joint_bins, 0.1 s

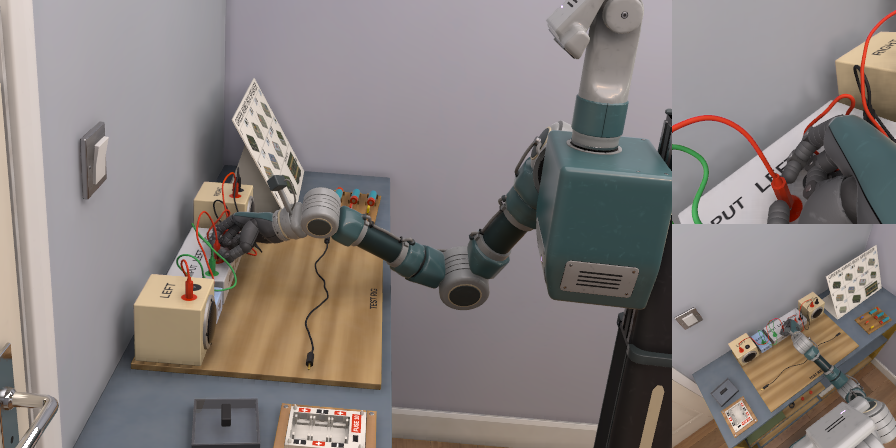R joints 22 18 -14 103 -4 -63 90, 674 -171 74, 65 43 -62, 59 -81 6, 8, tips 18 30 107, 19 61 108, 7 44 65, -10 42 57, -22 41 52. Torso joints 652. Base. Camera 296 1306 776, 10 -92 -38, -99 -13 6

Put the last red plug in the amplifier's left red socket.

129 128 128 128 128 127 128 16 128 128 128 127 128 128 128 128 129 128 128 129 128 128 128 128 128 128 128
